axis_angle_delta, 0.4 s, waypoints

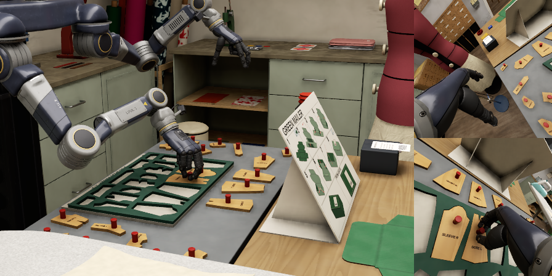R 487 42 34, 2 -3 -100, 97 -24 2, 14, tips 15 33 125, 24 65 125, 6 60 125, -10 40 63, -21 39 57. L 458 502 289, 0 0 -100, -100 0 0, 96, tips 15 12 123, 23 -106 124, 6 -106 125, -10 -40 66, -21 -39 60. Base. Camera 1099 -1389 612, -35 89 -29, 93 36 -1

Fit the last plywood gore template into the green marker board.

right position: 2.2 -1.5 2.9; rotation: 0.08 0.01 -1.00 4.4; gripper: 3.0; thumb: 0.0 -0.9 0.0; index: 0.0 0.4 0.0; middle: 0.0 0.9 0.0; ring: 0.0 0.0 0.3; little: 0.0 0.0 0.2
left position: 0.0 0.0 0.0; thumb: 0.0 0.0 0.0; index: 0.0 0.0 0.0; middle: 0.0 0.0 0.0; ring: 0.0 0.0 0.0; little: 0.0 0.0 0.1
